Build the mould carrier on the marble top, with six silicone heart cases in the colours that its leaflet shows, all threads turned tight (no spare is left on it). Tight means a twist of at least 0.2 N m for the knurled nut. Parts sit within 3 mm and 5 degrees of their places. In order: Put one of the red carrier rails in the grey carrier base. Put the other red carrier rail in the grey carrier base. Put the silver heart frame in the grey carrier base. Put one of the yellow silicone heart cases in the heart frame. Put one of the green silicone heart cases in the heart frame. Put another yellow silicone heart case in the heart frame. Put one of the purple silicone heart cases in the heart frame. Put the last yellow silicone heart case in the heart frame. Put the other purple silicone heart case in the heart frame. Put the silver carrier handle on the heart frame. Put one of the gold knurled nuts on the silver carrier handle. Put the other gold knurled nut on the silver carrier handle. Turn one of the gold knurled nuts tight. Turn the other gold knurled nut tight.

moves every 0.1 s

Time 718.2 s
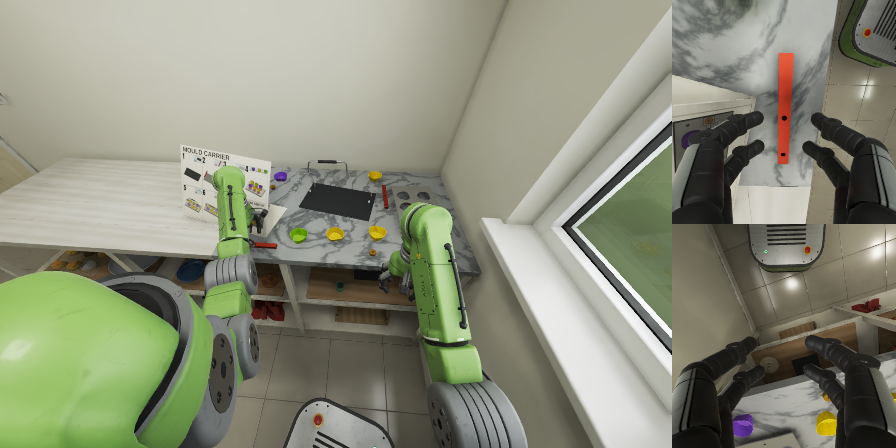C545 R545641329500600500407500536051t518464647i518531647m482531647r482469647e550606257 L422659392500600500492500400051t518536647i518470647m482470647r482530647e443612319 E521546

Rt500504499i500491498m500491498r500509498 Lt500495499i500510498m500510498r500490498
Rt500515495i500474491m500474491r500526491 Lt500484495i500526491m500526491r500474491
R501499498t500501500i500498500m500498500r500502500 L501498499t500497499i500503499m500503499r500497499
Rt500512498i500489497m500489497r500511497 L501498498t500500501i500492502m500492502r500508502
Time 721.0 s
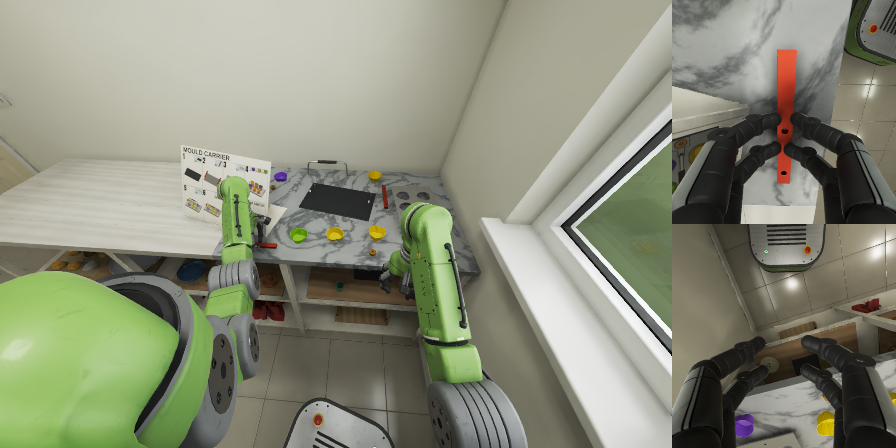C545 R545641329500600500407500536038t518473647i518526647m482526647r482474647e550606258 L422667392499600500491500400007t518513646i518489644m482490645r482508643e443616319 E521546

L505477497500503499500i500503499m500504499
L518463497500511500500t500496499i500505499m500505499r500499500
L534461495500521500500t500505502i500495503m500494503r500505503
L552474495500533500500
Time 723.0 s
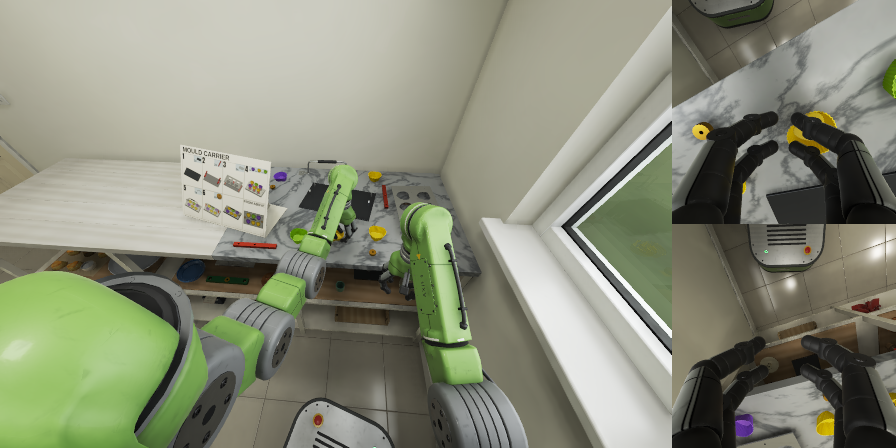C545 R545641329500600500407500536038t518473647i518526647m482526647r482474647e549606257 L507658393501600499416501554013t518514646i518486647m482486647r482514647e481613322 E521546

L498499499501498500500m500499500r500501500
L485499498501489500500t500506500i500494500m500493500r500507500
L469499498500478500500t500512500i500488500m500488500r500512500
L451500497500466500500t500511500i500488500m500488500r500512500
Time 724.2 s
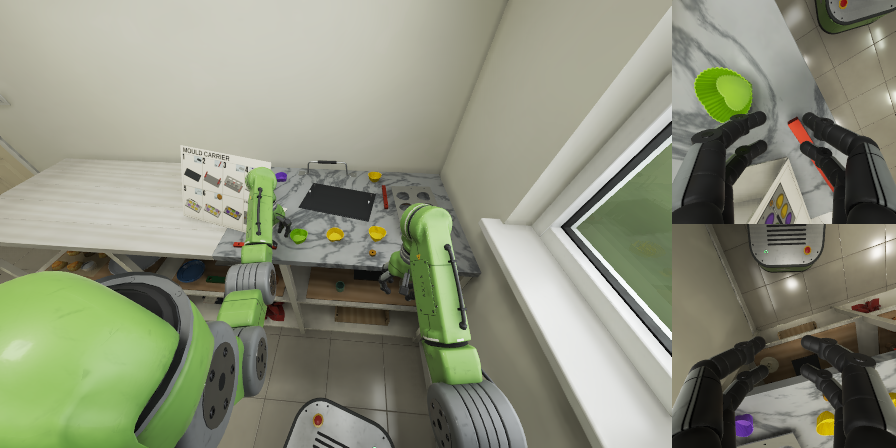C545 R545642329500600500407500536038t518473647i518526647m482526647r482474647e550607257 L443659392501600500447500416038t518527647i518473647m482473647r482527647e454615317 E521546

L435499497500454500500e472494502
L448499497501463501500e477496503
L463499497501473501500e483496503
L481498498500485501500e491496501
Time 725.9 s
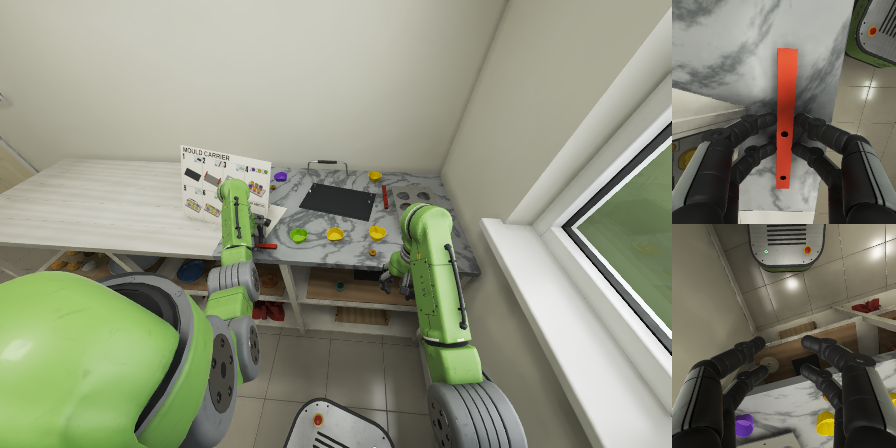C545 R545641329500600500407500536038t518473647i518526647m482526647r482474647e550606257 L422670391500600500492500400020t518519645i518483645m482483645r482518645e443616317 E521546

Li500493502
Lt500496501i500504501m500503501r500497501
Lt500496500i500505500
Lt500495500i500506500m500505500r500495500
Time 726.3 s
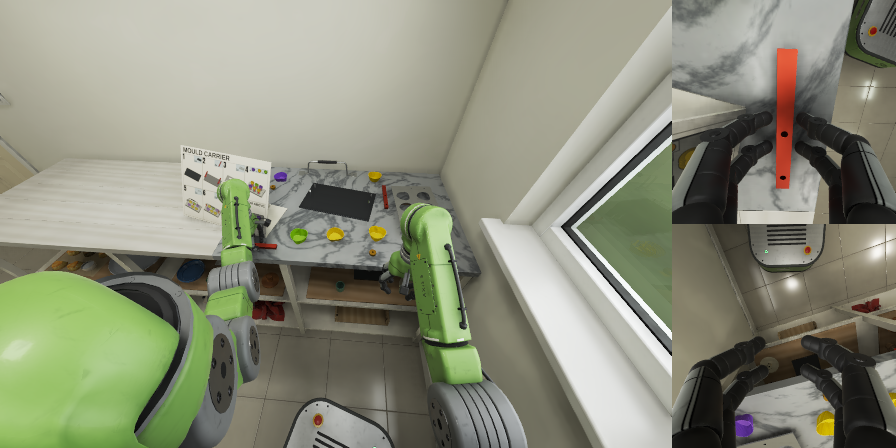C545 R545642329500600500407500536038t518473647i518526647m482526647r482474647e550606257 L422670391500600500492500400025t518520647i518480647m482479647r482521647e443616317 E521546

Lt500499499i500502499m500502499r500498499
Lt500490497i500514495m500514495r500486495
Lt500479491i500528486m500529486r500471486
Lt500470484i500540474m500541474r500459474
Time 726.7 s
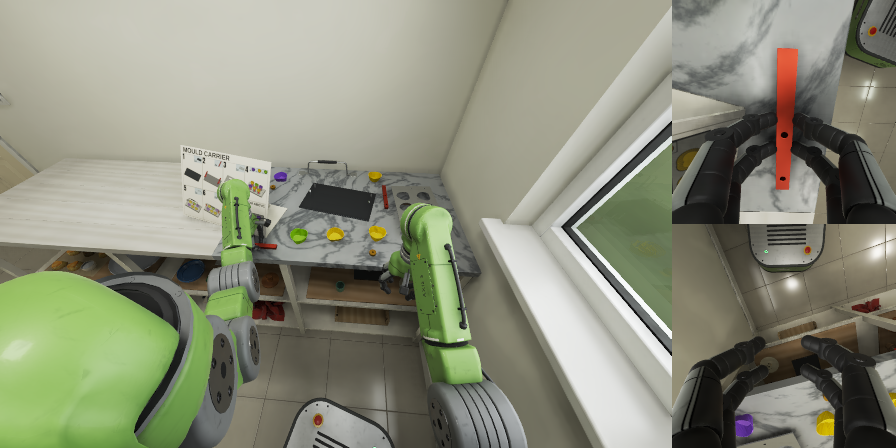C545 R545641329500600500407500536038t518473647i518526647m482526647r482474647e550606257 L422670391500600500492500400013t518515646i518486646m482486645r482515645e443616317 E521546

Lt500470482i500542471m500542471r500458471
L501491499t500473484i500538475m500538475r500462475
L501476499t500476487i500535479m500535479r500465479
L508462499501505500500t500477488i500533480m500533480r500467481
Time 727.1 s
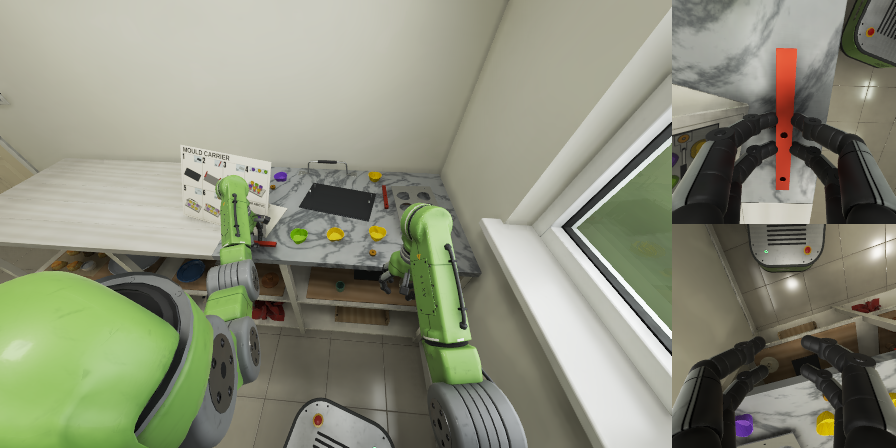C545 R545641329500600500407500536038t518473647i518526647m482526647r482474647e550606257 L423664391500600500492500400011t518514645i518486645m482486645r482514645e444615317 E521546

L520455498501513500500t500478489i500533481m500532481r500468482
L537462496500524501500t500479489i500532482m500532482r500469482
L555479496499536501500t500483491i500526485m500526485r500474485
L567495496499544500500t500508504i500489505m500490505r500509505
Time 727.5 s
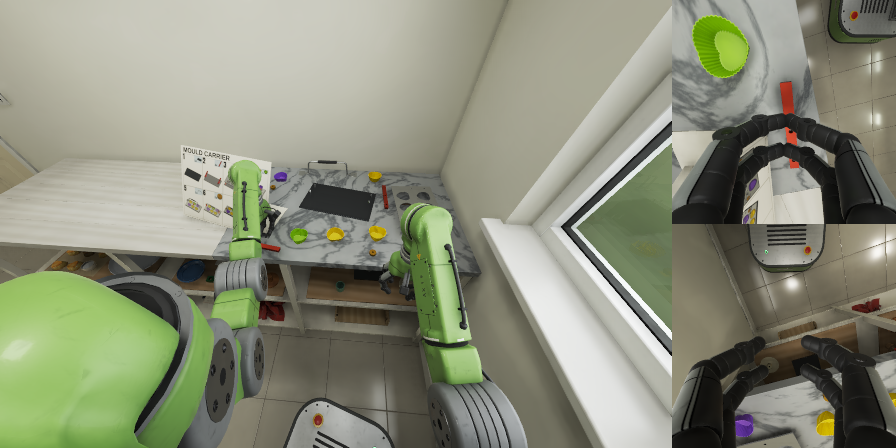C545 R546641329500600500407500536038t518473647i518526647m482526647r482474647e550606257 L436653391499600501462501408000t518506642i518496641m482495642r482505642e450611317 E521546

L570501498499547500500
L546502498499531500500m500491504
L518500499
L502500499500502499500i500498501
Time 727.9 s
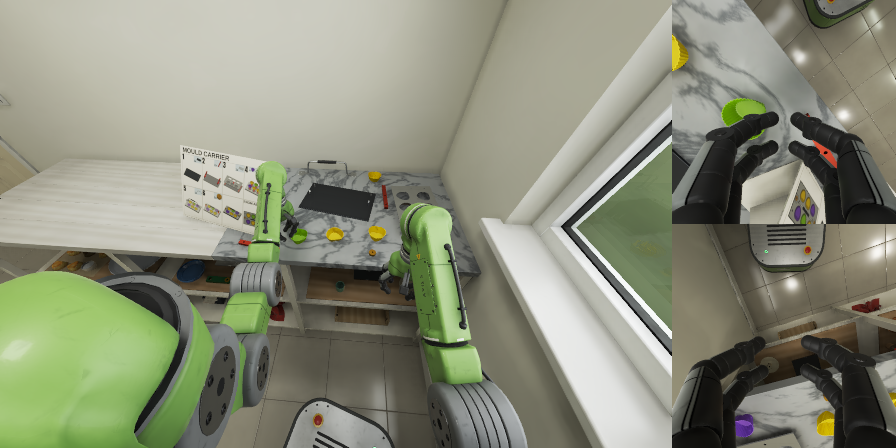C545 R545642329500600500407500536038t518473647i518526647m482526647r482474647e549606257 L454653390499600500426500433012t518514646i518486646m482486646r482514647e457613315 E521546

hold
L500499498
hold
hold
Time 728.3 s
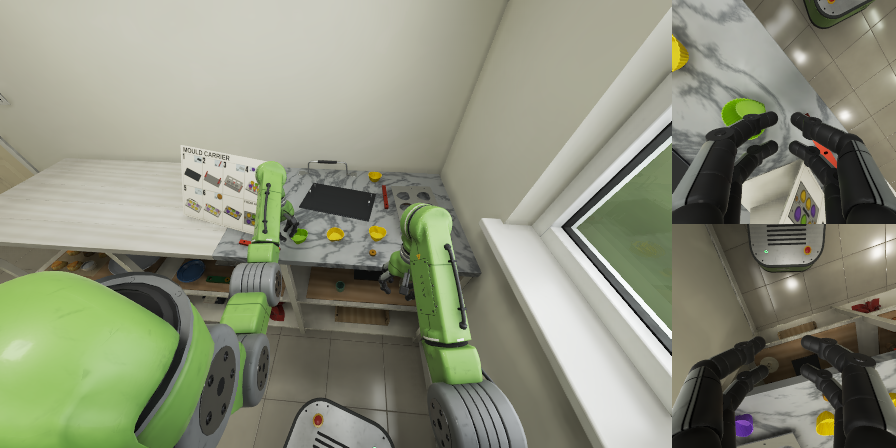C545 R545641329500600500407500536038t518473647i518526647m482526647r482474647e550606257 L455653390500600501426500433013t518514646i518485647m482486646r482514647e458613316 E521546

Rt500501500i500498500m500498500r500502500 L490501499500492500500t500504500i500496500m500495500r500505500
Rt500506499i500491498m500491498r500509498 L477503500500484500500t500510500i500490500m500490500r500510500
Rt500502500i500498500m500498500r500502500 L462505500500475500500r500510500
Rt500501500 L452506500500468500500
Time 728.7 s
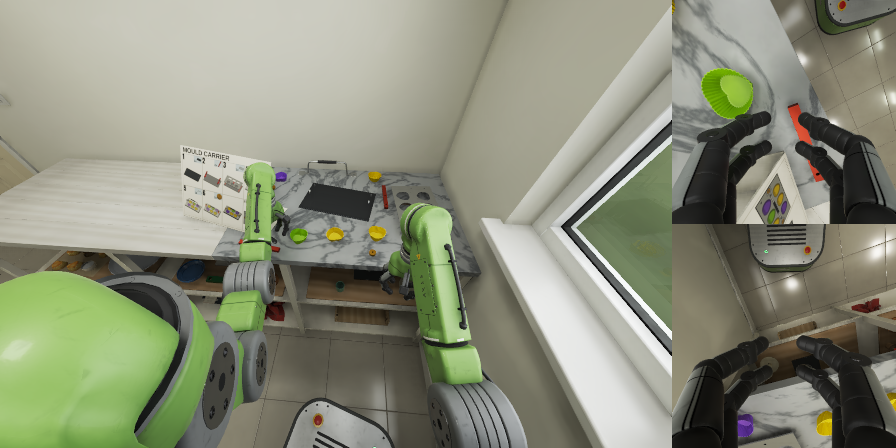C545 R545642329500600500407500536029t518477646i518521646m482521646r482479646e549606257 L446655390500600500441500419028t518522646i518478647m482478646r482521647e454612316 E521546

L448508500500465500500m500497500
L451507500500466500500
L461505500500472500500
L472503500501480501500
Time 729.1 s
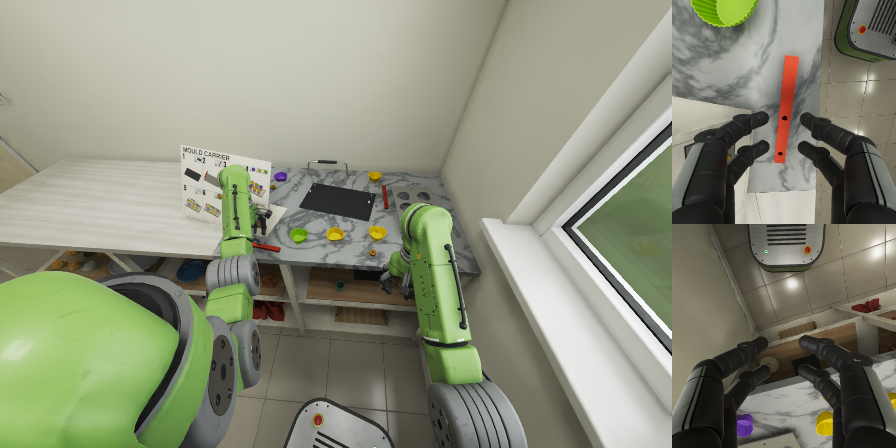C545 R545641329500600500407500536032t518476646i518524647m482524647r482476647e550606257 L427658391501600499483499401033t518524646i518476647m482476646r482525647e445610318 E521546

L486501499501490501500
L496499498
hold
hold
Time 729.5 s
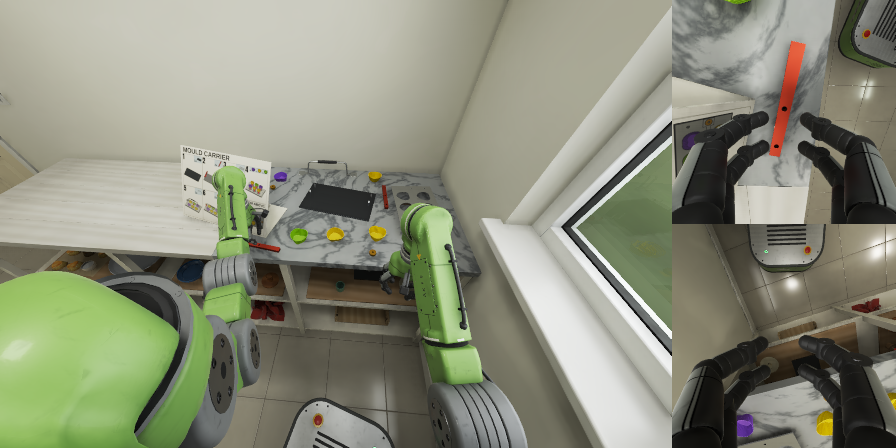C545 R545641329500600500407500536032t518476646i518524647m482524647r482476647e550606257 L423658391500600500492500400033t518524646i518475647m482476646r482525647e443610318 E521546

hold
hold
L507509499500508500500
L512518498500515500500
L511521498500514500500
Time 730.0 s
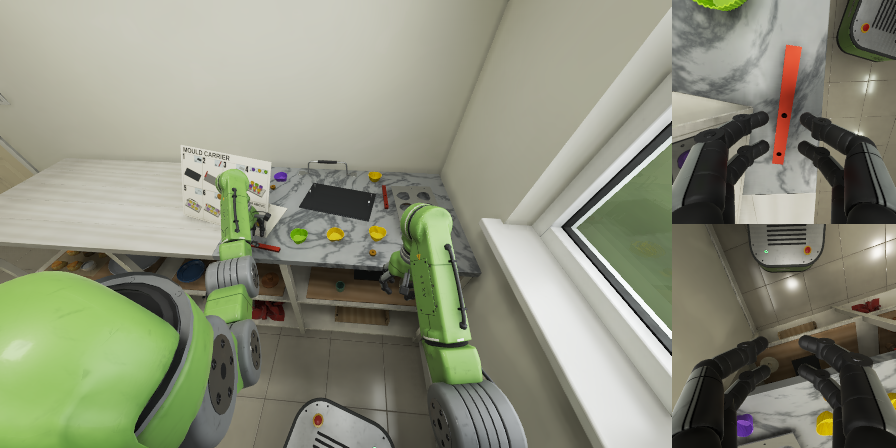C545 R545641329500600500407500536032t518476646i518524647m482524647r482476647e550606257 L425662391500600500482500402033t518524646i518475647m482476646r482525647e445612317 E521546

L506516498500508500500
L503515498
L501513498
L500508499
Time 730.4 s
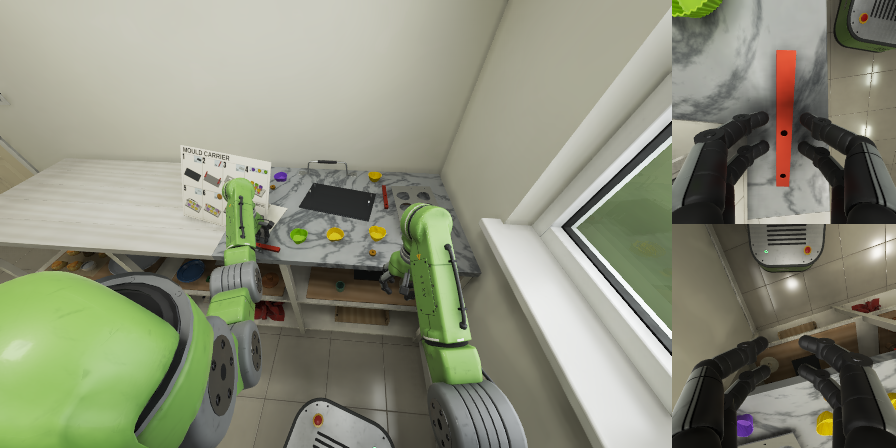C545 R545641329500600500407500536032t518476646i518524647m482524647r482476647e550606257 L427669391500600499475499403033t518524646i518475647m482476646r482525647e445615317 E521546

L500502499
hold
hold
Lt500498500i500502500m500502500r500497500
Lt500492500i500508500m500508500r500492500
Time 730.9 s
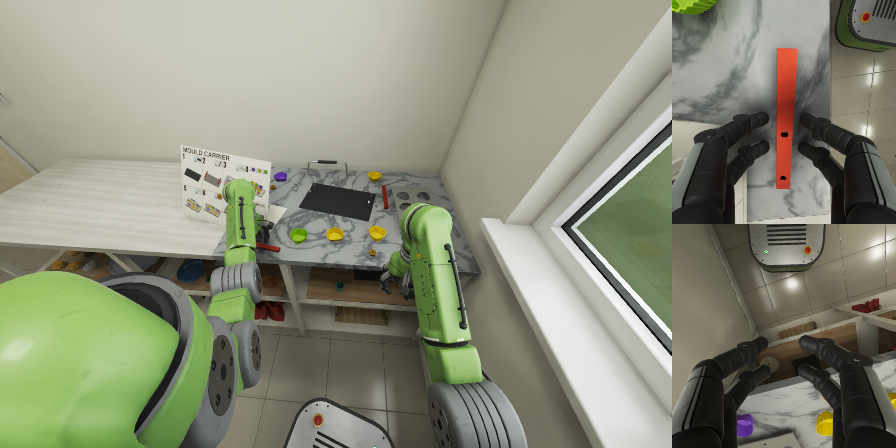C545 R545642329500600500407500536032t518476646i518524647m482524647r482476647e550606257 L426670391500600500475500403031t518523646i518476646m482476646r482524647e445616317 E521546

Lt500497500i500503500m500502500r500497500
Lt500491497i500515495m500514495r500486495
Lt500479490i500531485m500531485r500469485
Lt500469483i500543473m500543473r500457473
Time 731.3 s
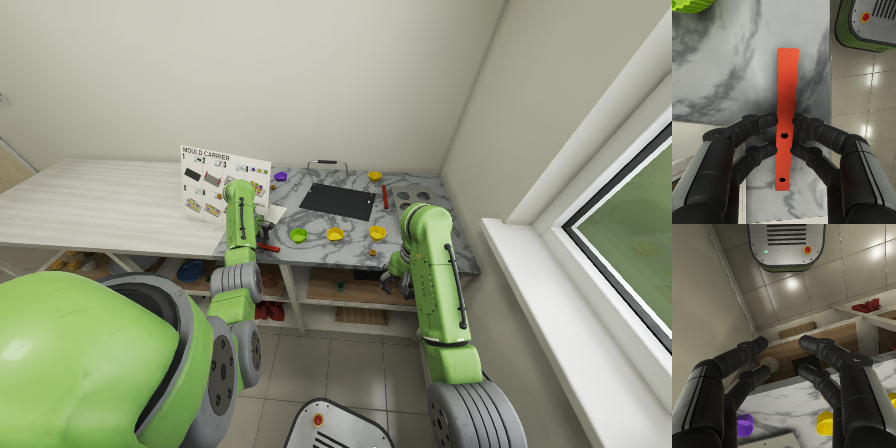C545 R545641329500600500407500536032t518476646i518524647m482524647r482476647e550606257 L426670391500600499475499403012t518515644i518487644m482486644r482514644e445616317 E521546

Lt500470482i500541472m500541472r500458471
Li500540473m500540473
Lr500459472
Lt500471483
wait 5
L501498498
hold
hold
hold
L500498499t500484493i500523489m500523489r500477489
Lt500499500i500501500m500501500r500499500
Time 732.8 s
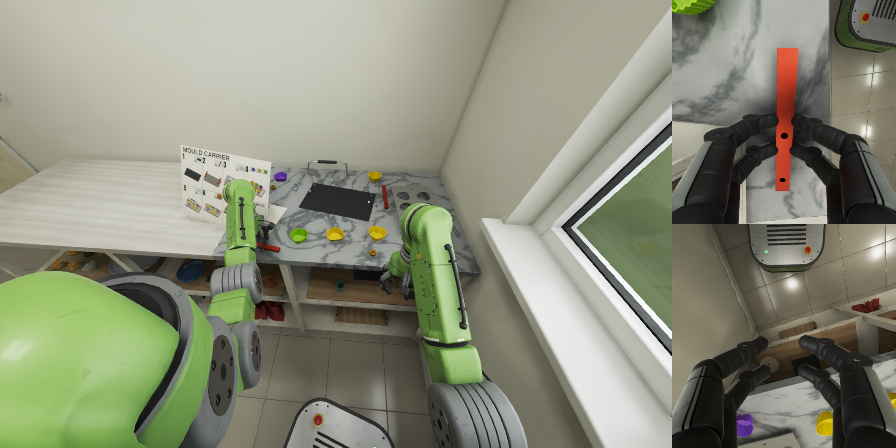C545 R545641329500600500407500536032t518476646i518524647m482524647r482476647e550606257 L427670391500600499475500403011t518514644i518487644m482487644r482514644e445616316 E521546

Lt500501500i500499500m500499500r500501500
hold
Lm500501499r500499499
Li500502499
